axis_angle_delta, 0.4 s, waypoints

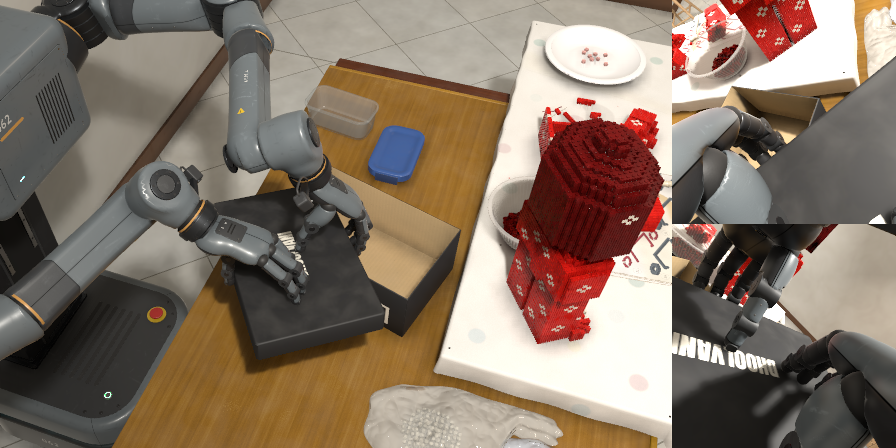R 576 -110 207, 24 -6 -97, 97 11 23, 96, tips 16 -13 121, 29 106 123, 6 107 125, -18 107 121. L 644 -5 201, -19 -21 -96, -79 -54 27, 78, tips 17 0 124, 28 -95 124, 6 -94 124, -17 -93 121. Camera 884 -713 1102, -20 63 -75, 95 32 1

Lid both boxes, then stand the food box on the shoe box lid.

right position: 4.3 8.3 0.4; rotation: -0.09 0.02 1.00 17.1; gripper: 8.8; thumb: 0.5 0.4 0.1; index: 0.0 0.0 0.0; middle: 0.0 0.0 0.0; ring: 0.0 0.0 0.0
left position: 0.6 9.1 -0.2; rotation: -0.16 0.09 0.98 17.3; gripper: 6.3; thumb: 0.0 0.1 -0.1; index: -0.1 0.9 0.1; middle: 0.0 0.7 0.0; ring: 0.1 0.2 0.0
